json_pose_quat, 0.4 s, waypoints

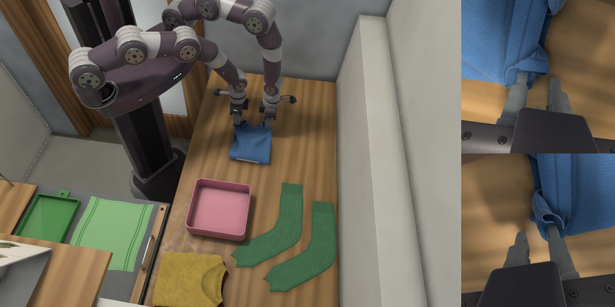R 297 242 838, 1 0 -100, 58 -82 0, 28. L 408 318 836, 0 0 -100, -64 77 -1, 28. Base. Camera 938 -443 1957, -40 39 -83, 72 70 -1
{"right": {"position": [0.297, 0.242, 0.838], "rotation": [0.000, -0.953, -0.303, -0.004], "gripper": 0.028}, "left": {"position": [0.408, 0.318, 0.836], "rotation": [0.001, -0.341, 0.940, -0.003], "gripper": 0.028}, "base": [0.000, 0.000, 0.000]}

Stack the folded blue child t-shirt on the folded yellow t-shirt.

{"right": {"position": [0.283, 0.261, 0.838], "rotation": [0.001, -0.953, -0.303, -0.004]}, "left": {"position": [0.395, 0.337, 0.836], "rotation": [0.004, -0.355, 0.935, -0.002]}}
